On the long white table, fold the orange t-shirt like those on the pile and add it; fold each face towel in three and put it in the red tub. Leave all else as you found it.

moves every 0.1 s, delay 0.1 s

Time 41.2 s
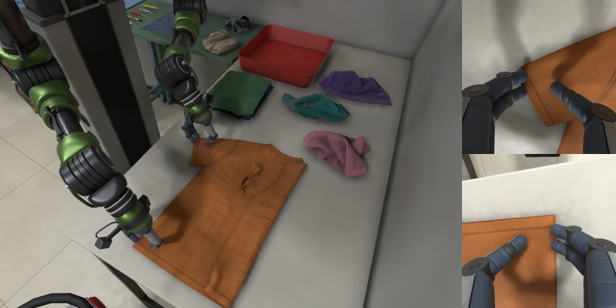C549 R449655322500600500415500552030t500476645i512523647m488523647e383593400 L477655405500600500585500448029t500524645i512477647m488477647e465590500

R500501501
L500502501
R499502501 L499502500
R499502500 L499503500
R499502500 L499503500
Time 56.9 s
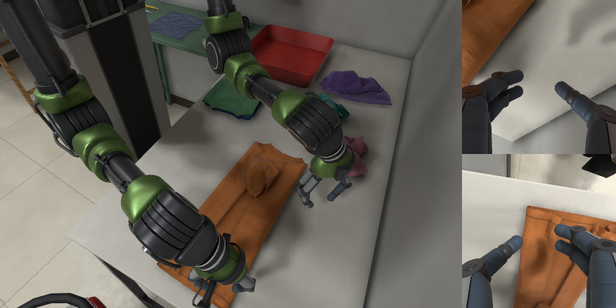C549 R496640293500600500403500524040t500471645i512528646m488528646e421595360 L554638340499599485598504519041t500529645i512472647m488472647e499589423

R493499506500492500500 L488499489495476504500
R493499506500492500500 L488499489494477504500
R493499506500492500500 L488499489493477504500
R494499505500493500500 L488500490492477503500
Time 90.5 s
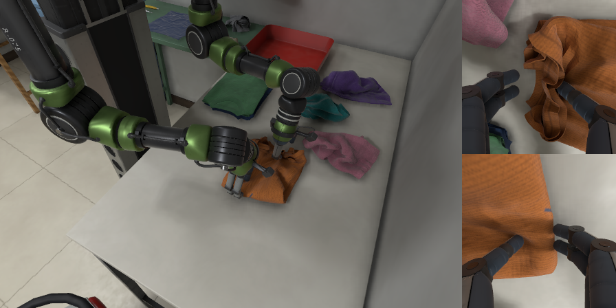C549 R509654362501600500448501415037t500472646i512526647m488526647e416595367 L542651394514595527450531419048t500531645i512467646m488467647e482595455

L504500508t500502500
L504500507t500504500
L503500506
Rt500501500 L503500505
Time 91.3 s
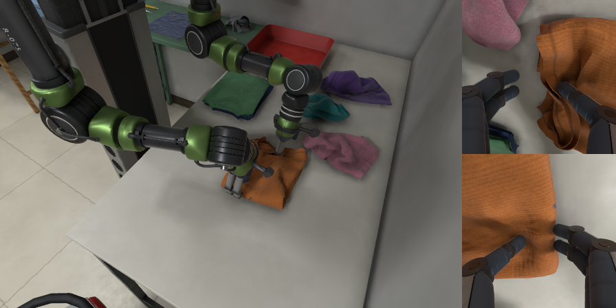C549 R509654361500600500448500415034t500475645i512526647m488526647e415595367 L544652398514595528450531419050t500533645i512467646m488467647e482595456

hold
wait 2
R499501500t500499501 L500495502500501500500
L501491503
L500484503
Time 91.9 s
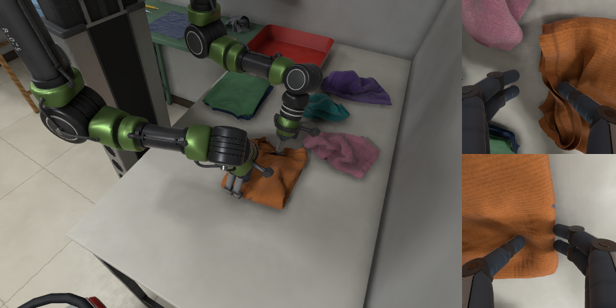C549 R509655361500600500448500415036t500474645i512526647m488526647e415595367 L544651399514595528450531419050t500533645i512467646m488467647e481595456

R499502500 L498479502
L494478501
L490480501
L484485499500499499500
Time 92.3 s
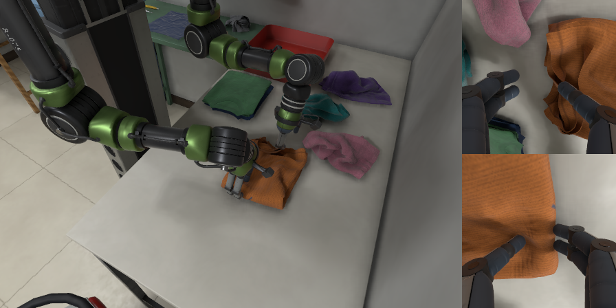C549 R509655361500600500448501415035t500474646i512526647m488526647e416595367 L544645400515595527450531419050t500533645i512467646m488467647e481595456

R498503500t500498500 L478488496
L471492494499498499500
L468494493499498500500
L467497493499497500500
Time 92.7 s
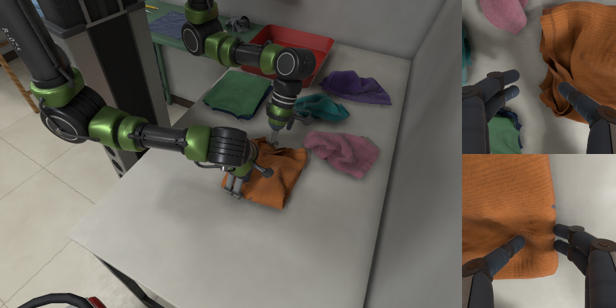C549 R509655361501600500448501415036t500473645i512526647m488526647e416595367 L537641398515595527451531419050t500533645i512467646m488467647e479595459

L469500494500497500500
Rm500500499 L472504495500497499500
Rt500498501 L476508496500497499500
L480509497
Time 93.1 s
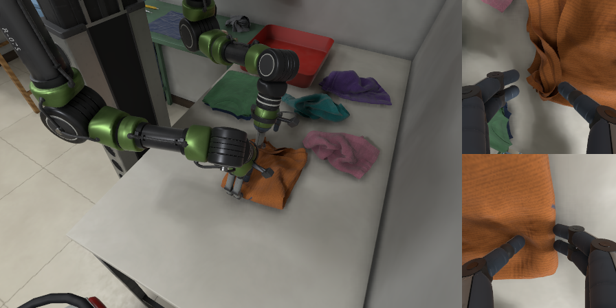C549 R509655361501600500448501415036t500473645i512526647m488526647e416595367 L527641396515595528454531417050t500533645i512467646m488467647e476595463

L485508498499498500500
L490505500
Rt500498501
hold
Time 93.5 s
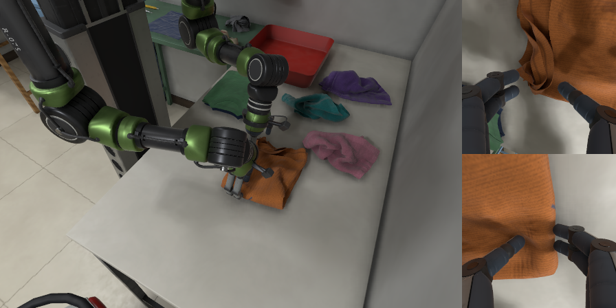C549 R509655361501600500448501415036t500473645i512526647m488526646e416595367 L522644395515595527456531416050t500533645i512467646m488467647e475594466

Rm500500501
L500500500
hold
R499503501t500498501 L500501500
L500502500
L500504500
L500506501
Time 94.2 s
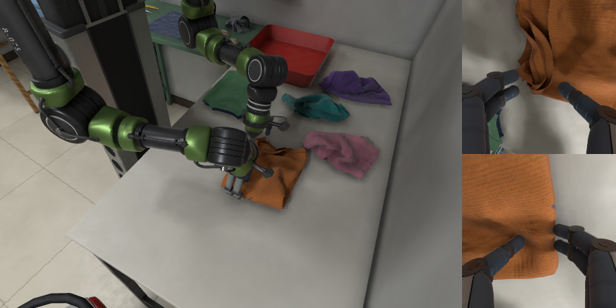C549 R509655361501600501448501415036t500473645i512526647m488526647e416595367 L522645395515595527456531416050t500533645i512467646m488467647e475594467

L500507501
Rm500499499 L501508502
L501508502
Rt500497501 L501509503
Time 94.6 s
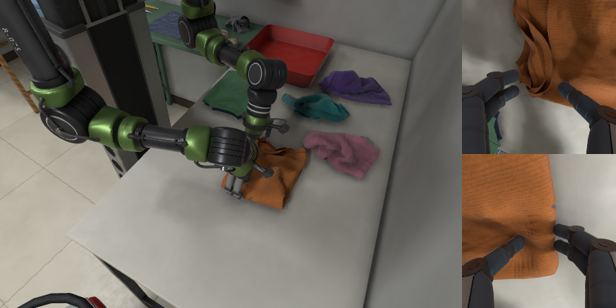C549 R509655361501600501448501415036t500474645i512526647m488526647e416595367 L522647396515595527456531416050t500533645i512467646m488467647e475594467

L501509504
L502508505
Rt500496502 L503506506
Rm500500501 L504503508
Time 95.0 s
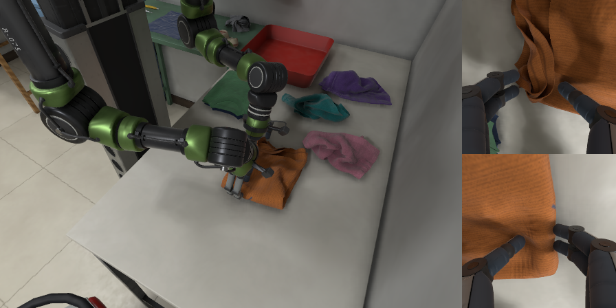C549 R509655361501600501448501415035t500474645i512526647m488526646e416595367 L523650397514595527456531416050t500534645i512467646m488467647e474594467

L505502510
R499504500t500496501 L505501512
L506500513
L506500513
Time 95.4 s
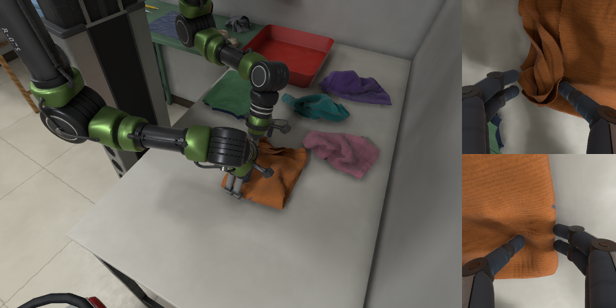C549 R509655361501600501448501415036t500473646i512526647m488526647e416595367 L525651400514595527456531416050t500534645i512467646m488467647e473594468

L506500513
L506501512
L506501512
L506501512
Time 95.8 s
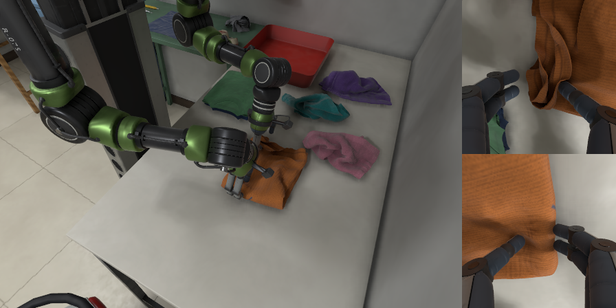C549 R509655361501600501448501415036t500473646i512526647m488526647e416595367 L527651404514595527456531416051t500534645i512467646m488467647e471593469

Rt500496500 L506501513
Rm500500499 L506501513
L506501512
L506500512
